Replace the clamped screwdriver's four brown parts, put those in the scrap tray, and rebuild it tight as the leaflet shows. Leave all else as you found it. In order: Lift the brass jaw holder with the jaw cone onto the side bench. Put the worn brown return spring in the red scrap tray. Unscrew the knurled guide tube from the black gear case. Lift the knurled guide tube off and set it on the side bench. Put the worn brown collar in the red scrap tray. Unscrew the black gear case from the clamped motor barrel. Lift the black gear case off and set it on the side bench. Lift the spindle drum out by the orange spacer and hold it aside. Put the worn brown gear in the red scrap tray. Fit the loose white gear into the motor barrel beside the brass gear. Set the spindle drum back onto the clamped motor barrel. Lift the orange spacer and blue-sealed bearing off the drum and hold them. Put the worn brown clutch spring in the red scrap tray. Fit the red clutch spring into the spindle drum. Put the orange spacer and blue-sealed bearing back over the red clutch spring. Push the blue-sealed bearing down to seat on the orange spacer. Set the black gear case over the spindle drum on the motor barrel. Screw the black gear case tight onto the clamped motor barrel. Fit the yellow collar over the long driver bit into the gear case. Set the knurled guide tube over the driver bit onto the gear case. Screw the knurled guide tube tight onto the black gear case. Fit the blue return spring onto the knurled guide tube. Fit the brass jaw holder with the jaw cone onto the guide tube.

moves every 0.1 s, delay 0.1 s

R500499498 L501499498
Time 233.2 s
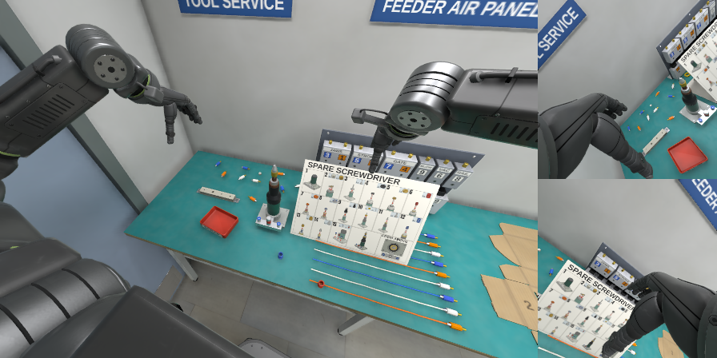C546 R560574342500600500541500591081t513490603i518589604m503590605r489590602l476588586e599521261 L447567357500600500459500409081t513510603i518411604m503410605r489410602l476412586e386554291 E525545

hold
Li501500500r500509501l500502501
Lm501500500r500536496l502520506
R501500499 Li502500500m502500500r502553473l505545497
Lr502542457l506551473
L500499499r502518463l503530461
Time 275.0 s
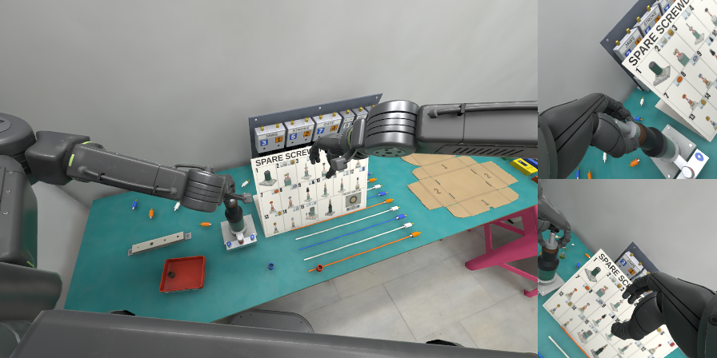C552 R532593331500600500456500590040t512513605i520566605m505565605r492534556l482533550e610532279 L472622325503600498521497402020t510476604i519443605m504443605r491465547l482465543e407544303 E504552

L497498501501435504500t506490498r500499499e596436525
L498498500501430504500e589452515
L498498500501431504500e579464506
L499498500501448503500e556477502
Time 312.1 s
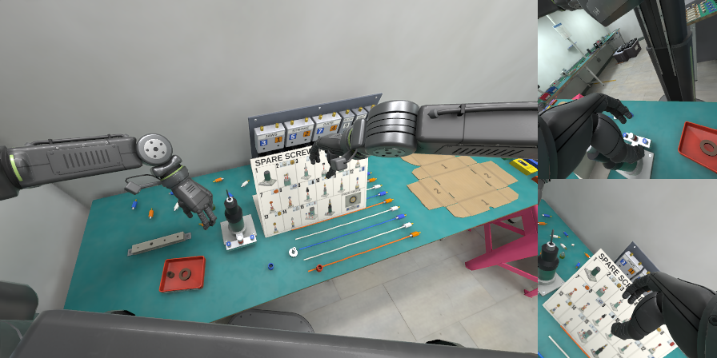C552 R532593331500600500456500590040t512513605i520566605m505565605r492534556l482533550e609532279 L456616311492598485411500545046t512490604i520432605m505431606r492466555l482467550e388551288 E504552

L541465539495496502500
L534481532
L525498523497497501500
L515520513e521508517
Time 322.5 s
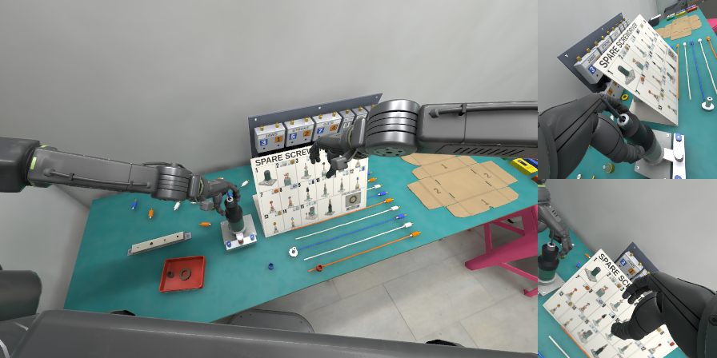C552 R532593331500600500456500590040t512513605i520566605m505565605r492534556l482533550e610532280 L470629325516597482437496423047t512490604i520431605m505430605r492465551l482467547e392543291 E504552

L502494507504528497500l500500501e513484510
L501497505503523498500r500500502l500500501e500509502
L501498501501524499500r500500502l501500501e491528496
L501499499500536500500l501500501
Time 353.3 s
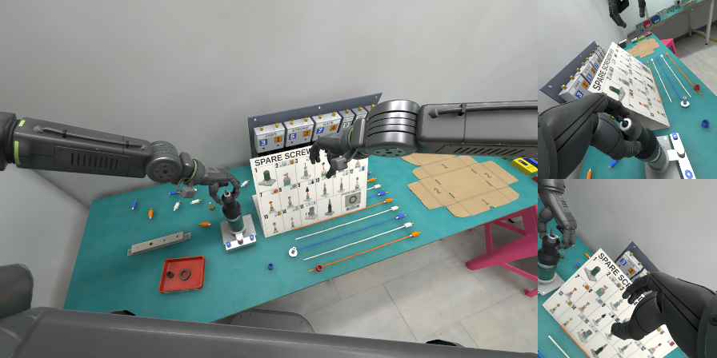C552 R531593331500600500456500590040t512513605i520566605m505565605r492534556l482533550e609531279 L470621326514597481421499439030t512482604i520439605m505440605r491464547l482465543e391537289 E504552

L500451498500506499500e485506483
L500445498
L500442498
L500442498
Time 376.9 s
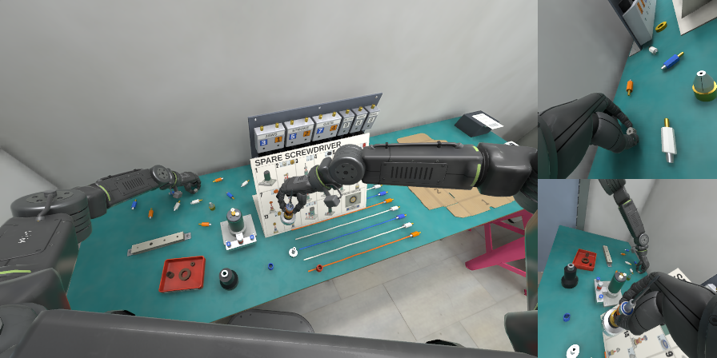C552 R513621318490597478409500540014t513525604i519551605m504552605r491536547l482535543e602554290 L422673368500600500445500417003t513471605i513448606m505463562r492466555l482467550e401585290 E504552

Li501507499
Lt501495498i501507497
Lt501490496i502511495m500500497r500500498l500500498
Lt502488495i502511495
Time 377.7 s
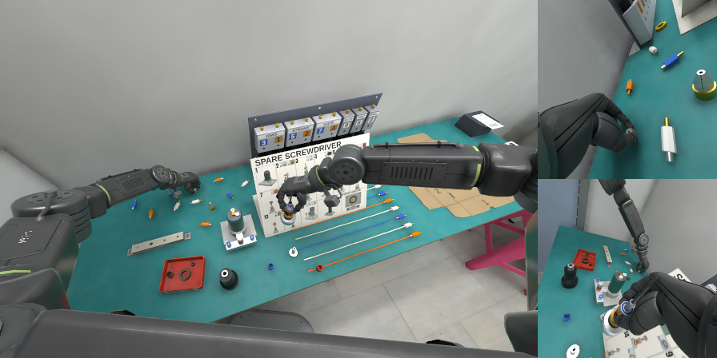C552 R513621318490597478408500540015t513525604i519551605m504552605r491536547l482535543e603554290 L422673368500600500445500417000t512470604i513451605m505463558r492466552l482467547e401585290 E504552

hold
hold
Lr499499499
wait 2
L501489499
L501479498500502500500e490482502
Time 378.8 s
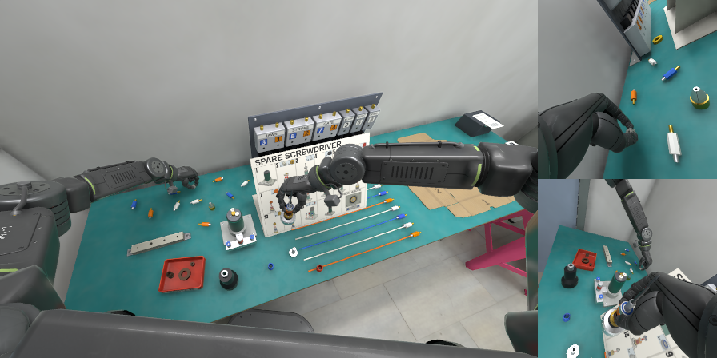C553 R513621318490597478408500540014t513525604i519551605m504552605r491536547l482535543e603554290 L424662366500600500437500422000t513470604i513451605m505463556r491465550l482466545e396578290 E504552

L537452462500538500500t501491497i501509497m500500498r500499498l500499499
L543457457500540500500t501490497i501510497l500499499e487480493
L546461454500541499500t502488496i502511496m500500498r500499498
L548465452499541499500t502487495i502512495l500500499
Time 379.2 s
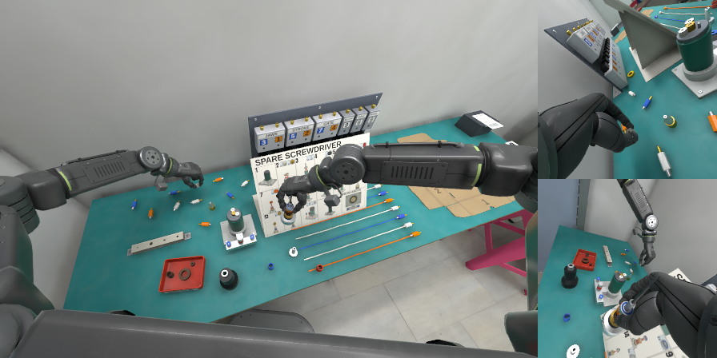C552 R513621318490597478408500540014t513525604i519551605m504552605r491536547l482535543e603554290 L435648356499600501412500452000t513469604i513452606m505463554r491464548l481465544e390570286 E504552

L549469450499541500500t502488496
L550473449499541500500
L551476448500541500500e507494510
L551481448500540499500e511496514
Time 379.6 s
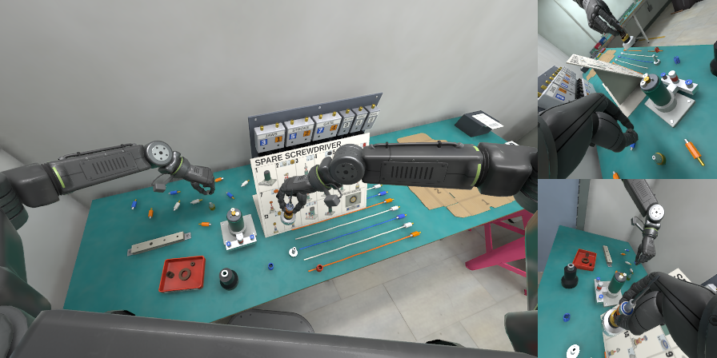C552 R513621318490597478408500540014t513525604i519551605m504552605r491536547l482535543e603554290 L450639341500600501400500494000t513469604i513452605m505463553r491464547l481465543e388566285 E504552

L548487451499538499500
L543495456499534500500
L532504467499526500500
L521511479499518500500
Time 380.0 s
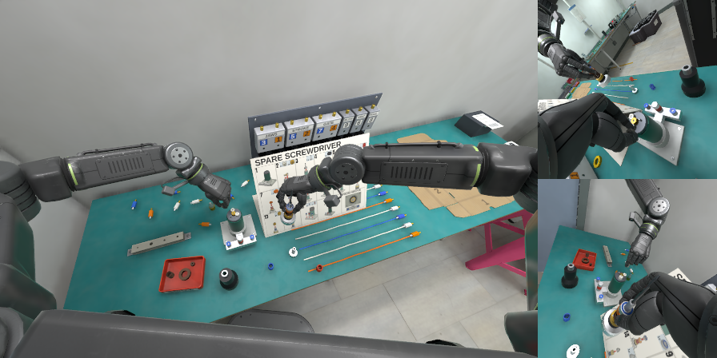C552 R513621318490597478409500540014t513525604i519551605m504552605r491536547l482535543e602554290 L465636325500600501407500536000t513469604i513452605m505463553r491464547l481465543e392566291 E504552

L511511489499510500500t501491497i501507498m500499499
L505508494t501495499i500504499m501500500l501500500
Lm500500501r500500501l501500501
Li501505498m500501502
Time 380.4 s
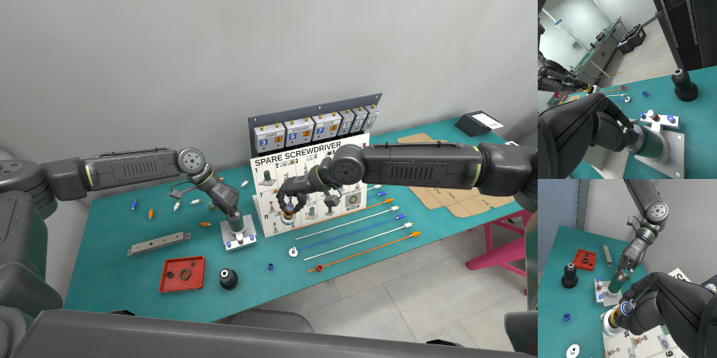C553 R513621318490597478408500540014t513525604i519551605m504552605r491536547l482535543e602554290 L468639323500600500410500544000t513469604i513451606m506462553r491464547l482465543e395568292 E504552

Lr500501502
Rt502525490
hold
L500501498
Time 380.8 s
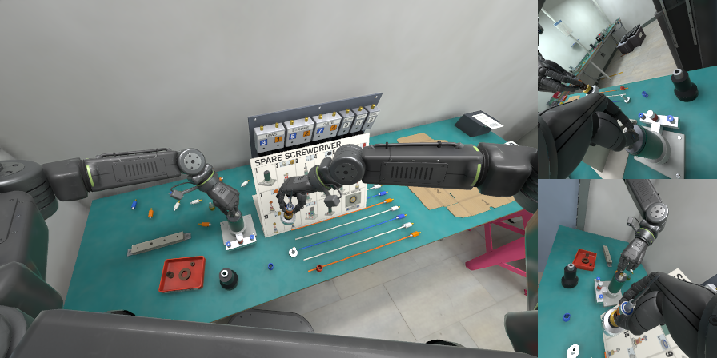C552 R513621318490597478409500540014t512525604i519551605m504553605r491536547l482535543e602554290 L468639323500600500410500544000t513470604i513451605m505463555r491465549l482465544e395568292 E504552

L500502497
L500504497
L500505498
L500506499
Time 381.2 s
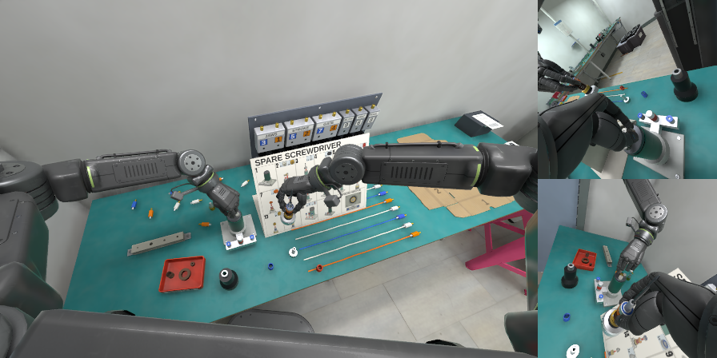C552 R513621318490597478409500540014t512525604i519551605m504553605r491536547l482535543e603554290 L468640322500600500410500544000t513470604i514451605m505463555r491465549l482465544e395569292 E504552

L500506499
L500506499
L500506499
hold
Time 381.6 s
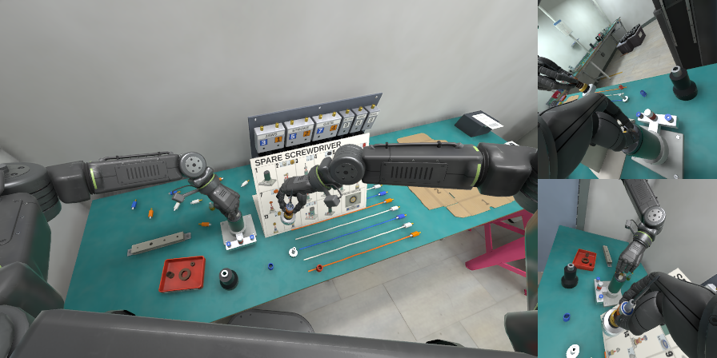C552 R513621318490597478409500540014t512525604i519551605m504553605r491536547l482535543e602554290 L468642322500600500410500544000t513470604i514451605m505463555r491465549l482465544e395570292 E504552

hold
hold
hold
hold
L500499499t500497499i500502499
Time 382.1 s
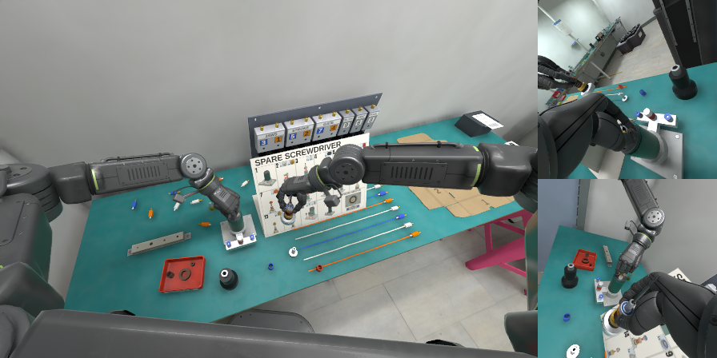C552 R513621318490597478409500540014t512525604i519551605m504553605r491536547l482535543e602554290 L468643322500600500410500544000t513470604i514451605m505463555r491465549l482465544e395570293 E504552

Lt499500500i500501500
Lt500501500i500499500
L500498499t500502500i500498500
Lt501502500i500498500
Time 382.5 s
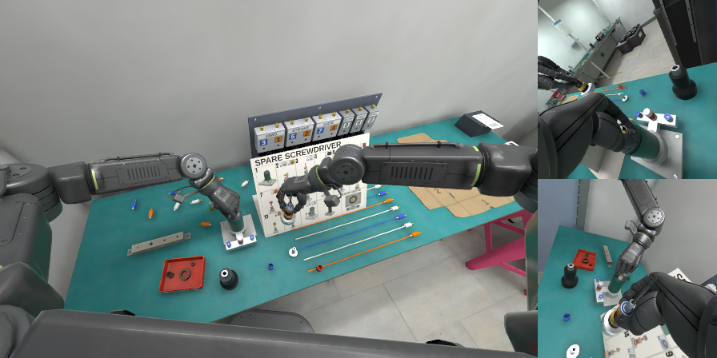C552 R513621318490597478409500540014t512525604i519551605m504553605r491536547l482535543e602554290 L468643322500600500410500544002t513471605i513450605m505463555r491465549l482465544e395570292 E504552

L500496499t501503500i500497500
L500488499501499500500t500506500i499495500m500500502r500500502l500501502
L499476499501496500500m500500503l500502503
L495461502500486500500m500500504l500501502e484478490
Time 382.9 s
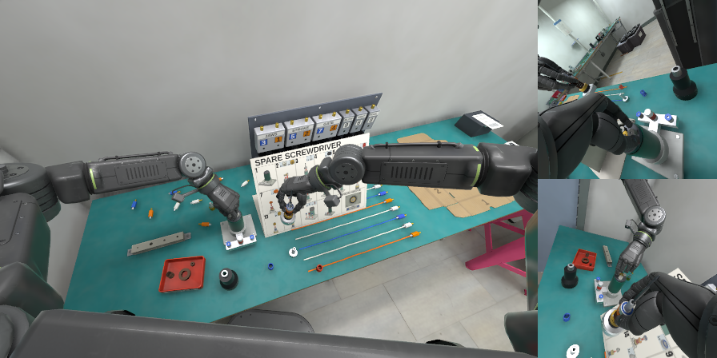C553 R513621318490597478408500540014t512525604i519551605m504553605r491536547l482535543e602554290 L468640322500600500410500543010t513477605i513445605m505463557r491465551l482467546e394568292 E504552

R498498499 L490450505500475500500m500499503r500500502l500500501
R485497501500501500500 L482444511500466499500i500499500m500499503l500500501
R469495504500503500500 L476443516500462499500m500500502r500500502
R450493508500505500500 L469447521500460499500l501500501
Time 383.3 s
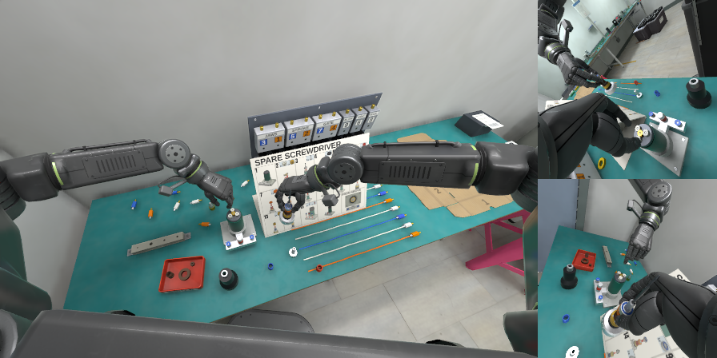C552 R511620318490597478409500541014t512525604i519551605m504553605r491536547l482535543e602554291 L464626325500600501402500519012t513478604i513443605m505463560r492465552l481467547e388562287 E504552

R437493511500507500500 L463452525499461499500m500500501r500500502l501500501
R429495513501508500500e439495534 L462462526500463499500m500500501l500500501
R426498513501509500500e434497532 L463474525500468500500l500500501
R429504512501509501500e434503526 L472490519500474500500m500500501r500501501l500500501e491494484
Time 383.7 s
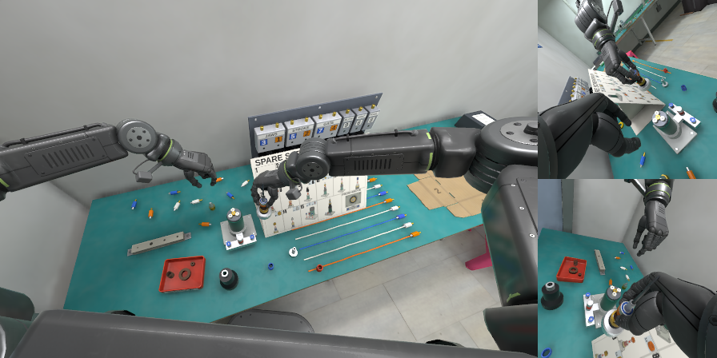C552 R489619323489597478412501548014t512525604i519551605m504553605r491536547l482535543e583553302 L452611334500600500404500473012t513478604i513443605m505463561r492465554l482467549e380555275 E504552

R437510510501508501500 L481501513500480500500e495497491
R454517507501506501500 L490505507500487500500l501500501
R472521504501505501500
R487518501 L499502500
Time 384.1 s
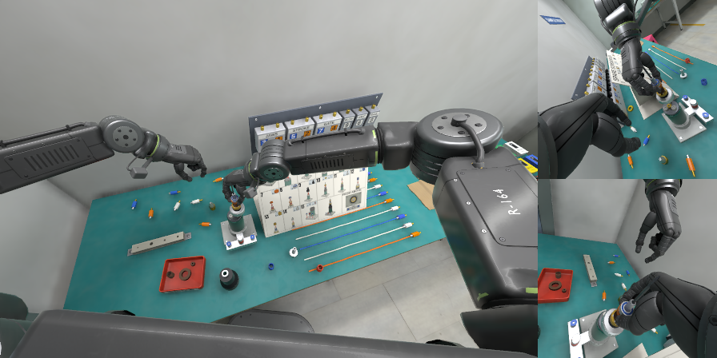C552 R474623325487597479416501554014t512525604i519551605m504553605r491536547l482535543e570555307 L447611337501600500410501457012t513478604i513443605m506463562r492466555l482467550e379554273 E504552

hold
hold
hold
hold
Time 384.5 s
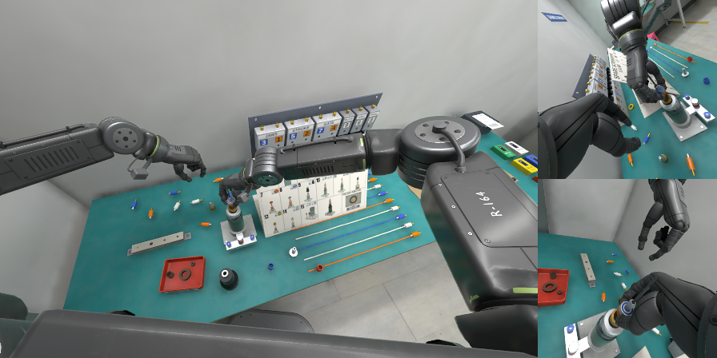C552 R471627326486597480417500556014t512525604i519551605m504553605r491536547l482535543e566558307 L447612337500600500410500456012t513478604i513443605m506463562r492466555l482467550e379554272 E504552

L501499499
hold
R501500498
R501502497
R500504497
R500505497
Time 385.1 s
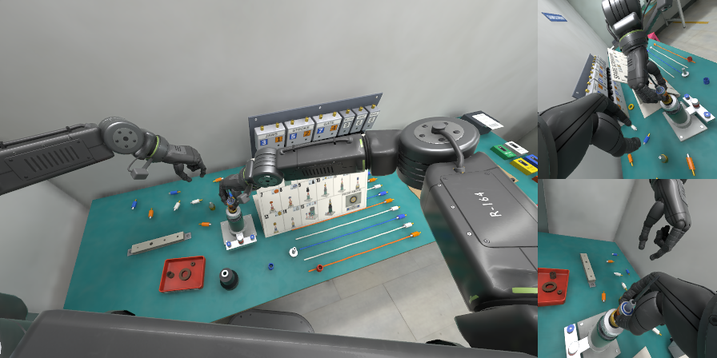C552 R471627326486597480417500556014t512525604i519551605m504553605r491536547l482535543e566559307 L447612337500600500410500456012t513478604i513443605m506463562r492466555l482467550e379554272 E504552

R500506498
R501506498
R501506499
R501505499
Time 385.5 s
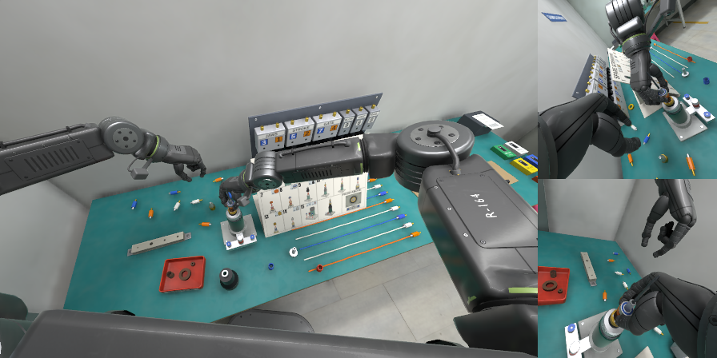C552 R471629325486597480417500556014t512525604i519551605m504553605r491536547l482535543e565560307 L447612337500600500410500456012t513478604i513443605m506463562r492466555l482467550e379554272 E504552

hold
hold
hold
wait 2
R502500498
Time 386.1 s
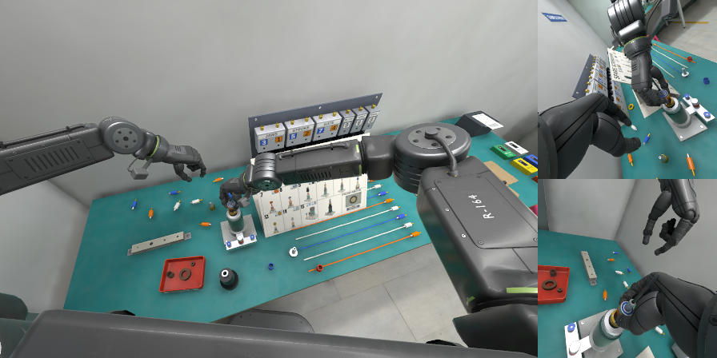C552 R471631325486597480417500556014t512525604i519551605m504553605r491536547l482535543e565561307 L447612337500600500410500456012t513478604i513443605m506463562r492466555l482467550e379554273 E504552

hold
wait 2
L505509504491498496500t500503500i500497500
L510519508481497491500t500505500i500496500
L515530511473495486500
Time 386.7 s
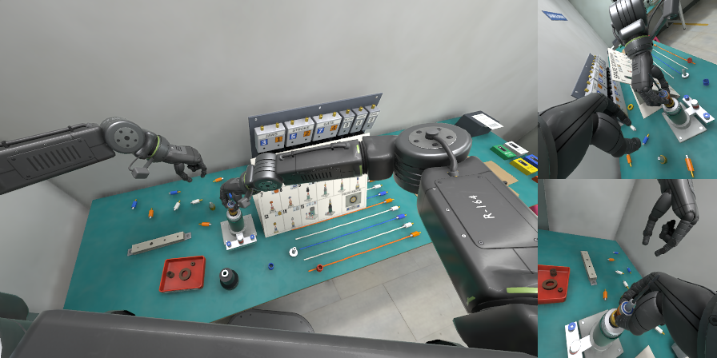C552 R471631326486597480417500556014t512525604i519551605m504553605r491536547l482535543e565561307 L448614338504600493411500455016t513480605i513441605m506463562r492466555l482467550e380555276 E504552

L518535512468494483500
L520537509467494481500
L522537505466493480500
L524536498467493479500
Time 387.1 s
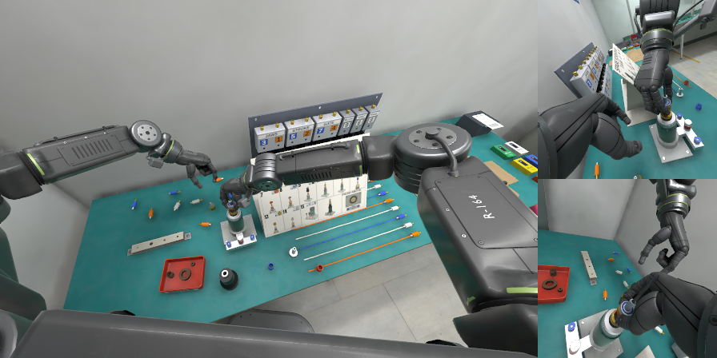C553 R471631325486597480417500556014t512525604i519551605m504553605r491536547l482535543e565561307 L453624340521591463413500450019t513483604i513439605m506463562r492466555l482467550e386561284 E504552

L525534493467493479500
L526530486467493478500e530549510
L525527479469494479500e526550502
L525520474476495483500e516542493
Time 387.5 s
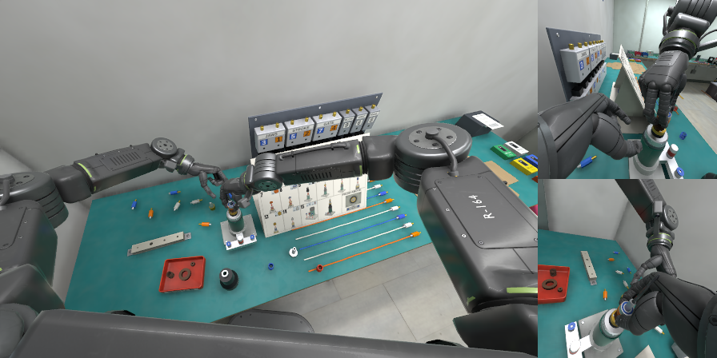C553 R471631325486597480417500556014t512525604i519551605m504553605r491536547l482535543e565561307 L461633338543565437417500444019t513483604i513439605m506463562r492466555l482467550e396574291 E504552

L523515471485496489500e505530487
L521509472e498518487
L517506476e496513488
L511503484e498509492
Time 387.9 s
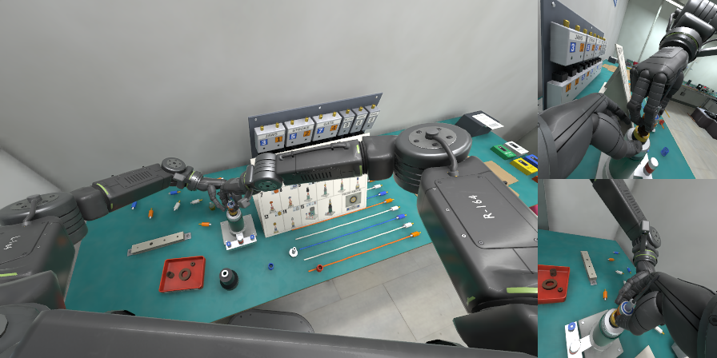C552 R471631325486597480417500556014t512525604i519551605m504553605r491536547l482535543e565561307 L469638328553547429420500441019t513483604i513439605m506463562r492466555l482467550e398585287 E504552

hold
L503500496
hold
hold
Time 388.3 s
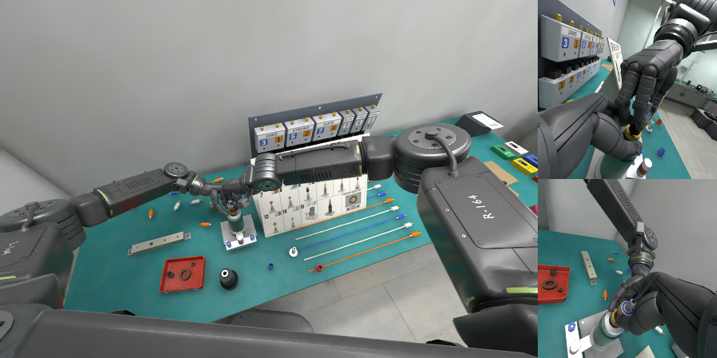C552 R471631325486597480417500556014t512525604i519551605m504553605r491536547l482535543e565561307 L471639326553547429420500441019t513483604i513439605m506463562r492466555l482467550e398587286 E504552

hold
L501502499
L501504499
R501499499 L501507499
L501507499
R500497499
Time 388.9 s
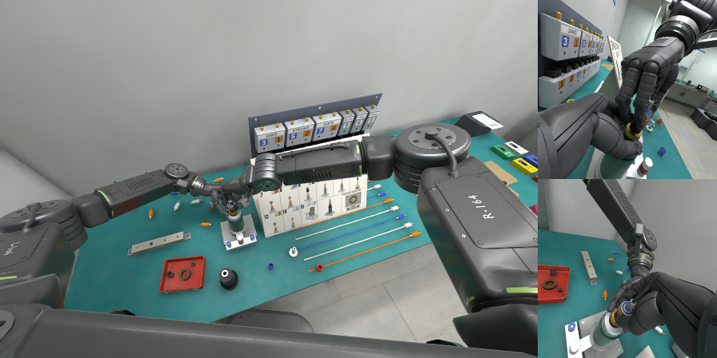C552 R471631325486597480417500556014t512525604i519551605m504553605r491536547l482535543e565561307 L471640326553547429420500440019t513483604i513439605m506463562r492466555l482467550e399588286 E504552

R500495499t504525490m501489495 L501503498
R500492499 Lt497500500
R501489499
R501486499501500499500
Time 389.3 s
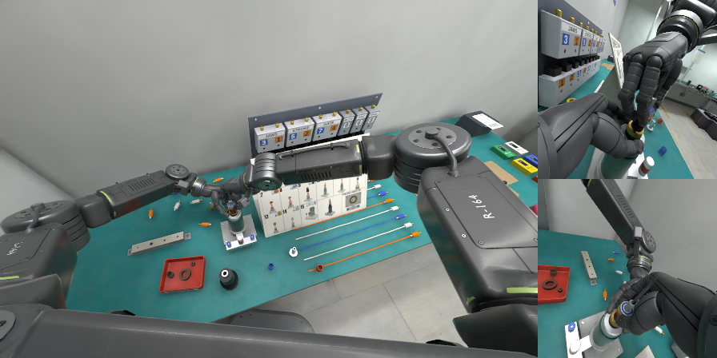C553 R471630325487597480417500556015t512525604i519551605m506553605r491536547l482535543e565561307 L471641327553547429420501440019t515483605i513439605m506463562r492466555l482467550e399588286 E504552

R501485498503500498500 Lt495499500i499500500
R500485498504500498500
R500487498504500498500 Lt494499500
R500486499503500498500
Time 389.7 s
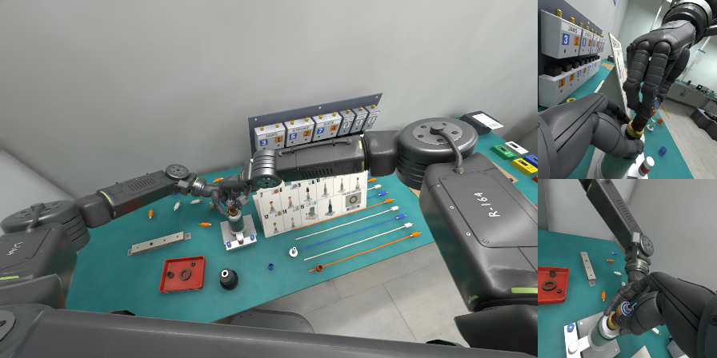C553 R471627325488598482417500556015t512525604i519551605m506553605r491536547l482535543e565559307 L471641327553547429420501440019t515483605i513439605m506463562r492466555l482467550e399588286 E504552

R501488499503500498500 Lt493500499
R501489499
R501491498502500499500e497492501 Lt492499499
R501489499e497492501 L500499498
